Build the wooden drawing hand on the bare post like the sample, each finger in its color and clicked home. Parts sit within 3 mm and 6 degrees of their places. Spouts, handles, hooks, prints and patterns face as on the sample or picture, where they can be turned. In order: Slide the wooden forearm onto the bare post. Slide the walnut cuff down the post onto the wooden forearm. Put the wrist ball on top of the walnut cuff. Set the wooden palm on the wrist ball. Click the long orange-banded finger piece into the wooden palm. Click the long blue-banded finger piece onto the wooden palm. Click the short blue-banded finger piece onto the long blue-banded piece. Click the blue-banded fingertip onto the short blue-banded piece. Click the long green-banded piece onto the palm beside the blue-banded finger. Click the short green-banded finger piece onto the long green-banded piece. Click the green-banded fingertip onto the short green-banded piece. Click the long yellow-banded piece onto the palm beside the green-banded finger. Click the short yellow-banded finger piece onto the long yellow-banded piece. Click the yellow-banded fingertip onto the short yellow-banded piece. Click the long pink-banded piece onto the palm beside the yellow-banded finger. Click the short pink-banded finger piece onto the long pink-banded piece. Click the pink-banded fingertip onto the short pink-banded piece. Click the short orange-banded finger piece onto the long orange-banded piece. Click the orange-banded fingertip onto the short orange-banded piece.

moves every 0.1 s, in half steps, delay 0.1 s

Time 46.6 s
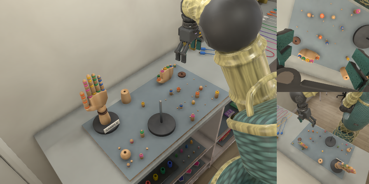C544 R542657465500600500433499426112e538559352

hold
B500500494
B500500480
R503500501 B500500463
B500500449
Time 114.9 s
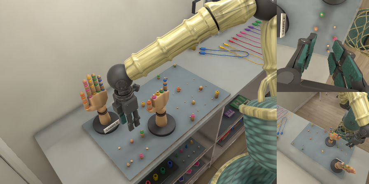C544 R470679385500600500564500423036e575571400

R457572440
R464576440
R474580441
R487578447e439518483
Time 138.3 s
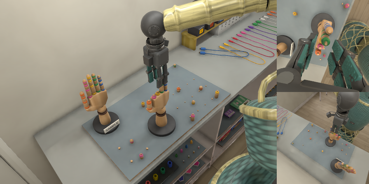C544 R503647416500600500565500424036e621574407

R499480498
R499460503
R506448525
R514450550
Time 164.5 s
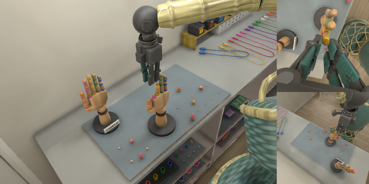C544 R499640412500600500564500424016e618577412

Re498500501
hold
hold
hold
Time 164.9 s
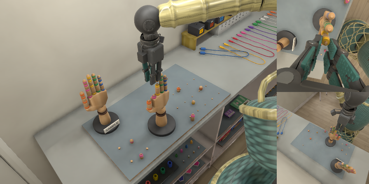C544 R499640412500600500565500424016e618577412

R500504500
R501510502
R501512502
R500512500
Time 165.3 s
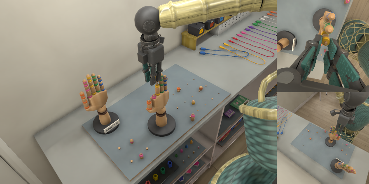C544 R499642412500600500565500424016e618578413

R500512500
R500514500
R500516500
R499518498
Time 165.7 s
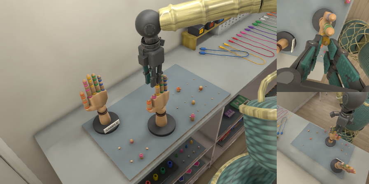C544 R499645412500600500564500424016e618578413

R499518498
R500522500
R501522502
R501520502
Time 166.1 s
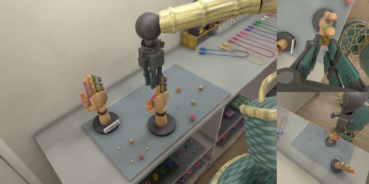C544 R499646412500600501565500424017e618578413

hold
hold
R498508501
R498500501498500501520
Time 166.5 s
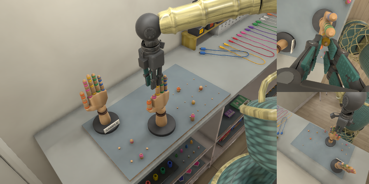C544 R499646412500600501565500424016e618578413

R500498500
hold
hold
hold
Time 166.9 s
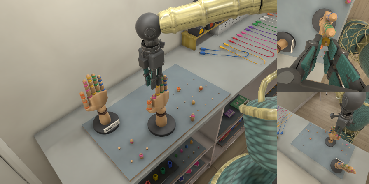C544 R499646412500600500565500424021e618578413

hold
R500500500
hold
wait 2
R500480500
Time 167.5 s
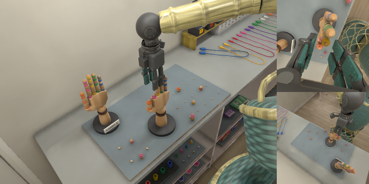C544 R499646412500600500565500424037e618578413

R504462502e505498497
R526456517e528504500
R551464537e551512504
R574482553e571524509
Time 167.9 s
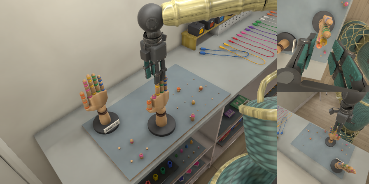C544 R505638416500600500565500424037e625579413

R585502559e578534514
R583522560e578540516
R582538558e574544518
R574556553e568548520
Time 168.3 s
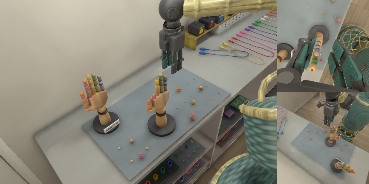C544 R523642429499600500565500424037e642588416

R568568547e562550518
R560578541e554550519
R552586536e547550520
R543592532e538550521
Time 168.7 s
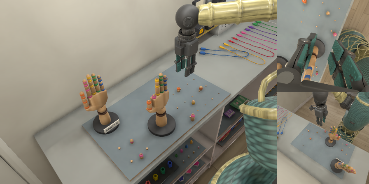C544 R536659439500600500565500424037e655599421

R537596527e533548520
R530600519e524546521
R524604516502502499500e517542520
R517604513e511540522
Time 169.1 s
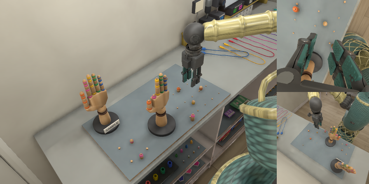C544 R543681444500600500564500423037e660609425

R512604509e505538523
R510602505e499534522
R507594503e495532522
R503572501
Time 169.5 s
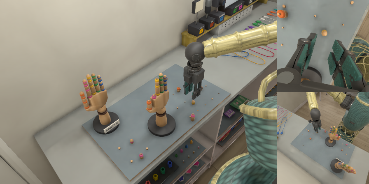C544 R545703445500600500564500423037e661617430

R500546500
R499520498
hold
hold
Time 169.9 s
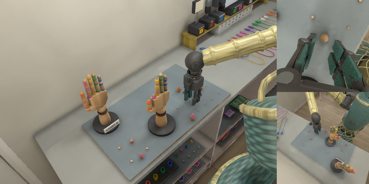C544 R545709446500600500564500423037e660618432

hold
R500500500
R499508498
R495522496
R495532496
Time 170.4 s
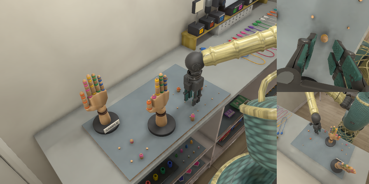C544 R545711445500600500564500423037e659619432

R497532499
R500524500500500500464
hold
R499500498
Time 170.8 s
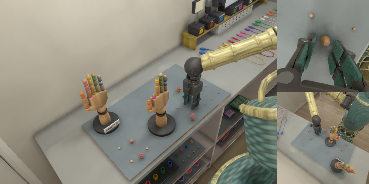C544 R545717445500600500564500423037e657620434

hold
hold
hold
hold
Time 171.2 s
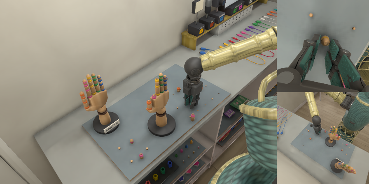C544 R545716445500600500564500423015e657619434

hold
hold
R500482500e505502497
R501462497e511496491
R505440481e517486482
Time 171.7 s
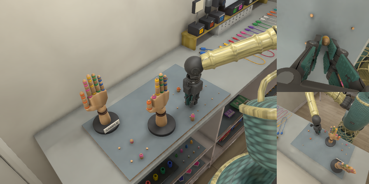C544 R545712445500600500564500423015e659619433

R507424465e522478475
R501412455e516470472
R492406451e504462472
R480404451e492456475
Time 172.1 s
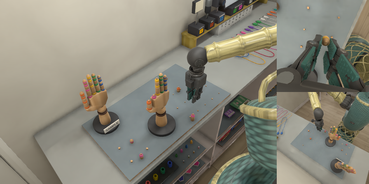C544 R545694436499600501564501423015e662613427

R473406451
R467408452
R460408454
R456410454e463448481
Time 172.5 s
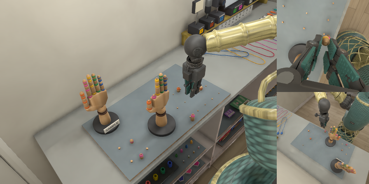C544 R539674426500600501564501423015e657601421

R453414456e457452484
R447416459
R443416460
R438418460
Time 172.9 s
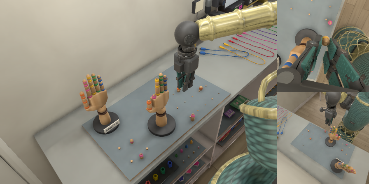C544 R528655417500600501564500423015e647590416

R436420464
R432424469e435460481
R423430474
R417448487
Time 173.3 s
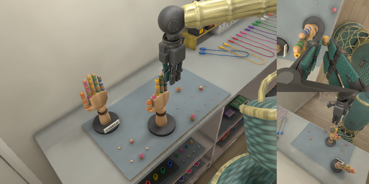C544 R513638410500600500564500423015e632580411

R418466500
R438490514
R465508519
R488510514
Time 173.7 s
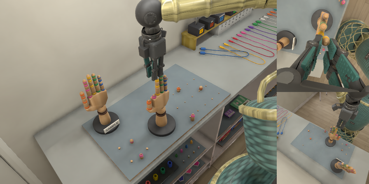C544 R500635412501600500564500423015e619576410

hold
R499500498
hold
R500502500
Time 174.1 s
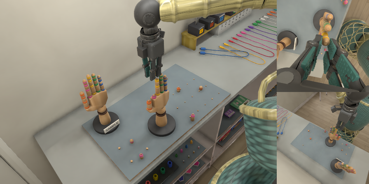C544 R499635412500600500564500423015e619576411

R500506500
R500508500
R498510501
R500512500
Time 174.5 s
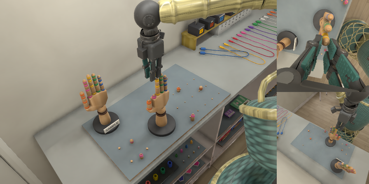C544 R499637413500600500564500423015e619577411

R499514498
R499514498e500508512
R500516500e500510512
R500522500e501508509
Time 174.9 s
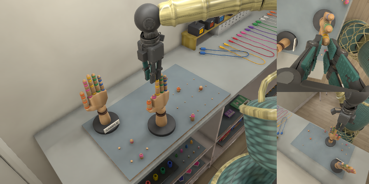C544 R499639412500600501564500423015e618578412

R500524500e500506507
R498526501e501506509
Re501506506
hold
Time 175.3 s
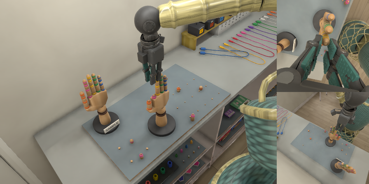C544 R499641412500600501564501423015e618577413

hold
hold
R501510502
R500502500497500502521
R500500500
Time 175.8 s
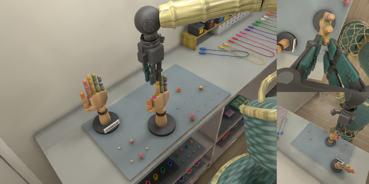C544 R499640412500600501564500423016e618578413

hold
hold
hold
hold
R500480500
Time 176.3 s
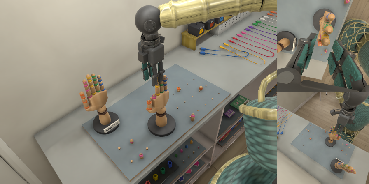C544 R499641412500600500564500423036e619578413

R504462500
R533458504
R565470510
R589496516e584524503
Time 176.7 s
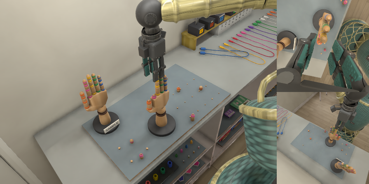C544 R504634413500600500564500423036e626578411

R595524515e591536511
R587552513e585540514
R577568512e575542516
R565582510e561544517
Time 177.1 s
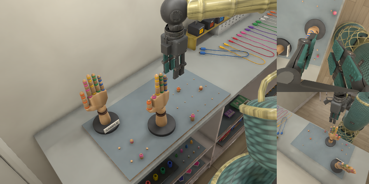C544 R523641416499600500564501423036e645586414

R553592510e549546519
R541596506e538544521
R533598504e528540523
R528602504e519538524
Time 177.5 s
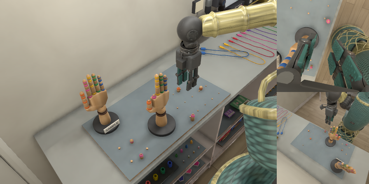C544 R534661418499600500564500423036e655596418

R523604503e512536523
R515606502e504534526
R510604501502500499500e495530526
R507600500e490528527
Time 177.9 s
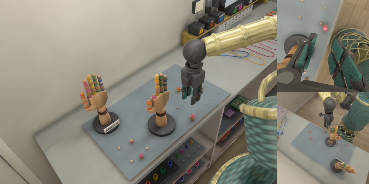C544 R539684419500600500564500423036e656603424

R504592500e488526526
R503568501
R502544499
R501520497
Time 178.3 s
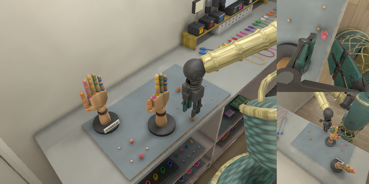C544 R540702419500600500564500423036e653607428

hold
hold
hold
R500500500
R499508498
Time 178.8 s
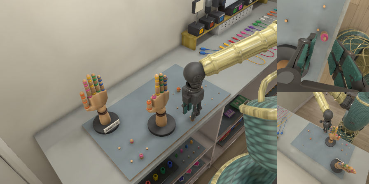C544 R540703419500600500564500423036e653608428

R496520498
R496534498
R496548498
R499550498e484516519
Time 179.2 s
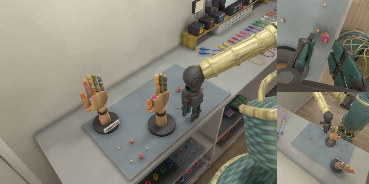C544 R539710418500600500564500423036e650609431

R500538500e489516516
R500522500e494510509
R499508498
hold
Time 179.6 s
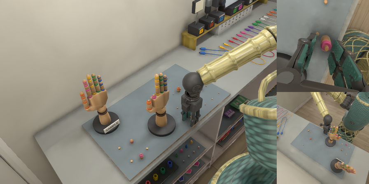C544 R539716419500600500564500423036e648611433

R499498498500500500464
hold
R500498500
hold
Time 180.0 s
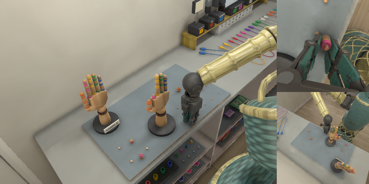C544 R539716418500600500564500423018e648611433

hold
hold
R499482498
R498462497
R495440477
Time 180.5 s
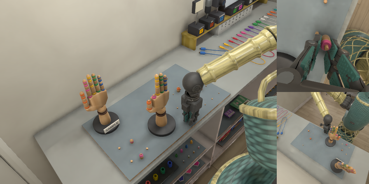C544 R539713418500600500564500423018e649609431

R488428456e500466477
R470418446e481456476
R453414449e462448476
R440416455e447444478
